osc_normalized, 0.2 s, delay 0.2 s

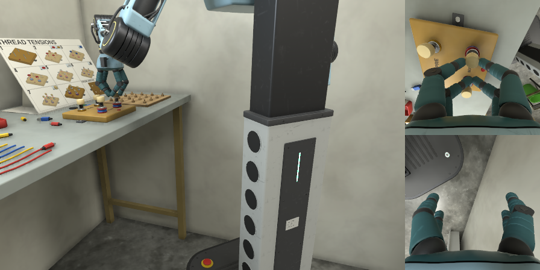R 133 -260 528, 22 -1 -98, 88 -42 20, 112, tips 19 -66 131, 19 66 131, -19 66 131, -19 -66 131. L 351 380 917, 0 0 -100, -57 -82 0, 19, tips 19 17 130, 19 -18 131, -19 -7 127, -19 6 127. Base. Camera -653 503 1076, 86 -40 -31, -43 -91 -1

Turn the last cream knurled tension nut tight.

[0.000, 0.000, 0.000, 0.000, 0.000, 0.000, -1.00, 0.000, 0.000, 0.000, 0.000, 0.000, 0.000, 0.000, 0.000, 0.000, 0.000, 0.000, 0.000, 0.052, 0.005, -0.001, -0.007, 0.003, -0.690, 0.92, 0.000, 0.000, 0.000, 0.000, 0.000, 0.000, 0.000, 0.000, 0.000, 0.000, 0.000, 0.000, 0.000, 0.000, 0.000]
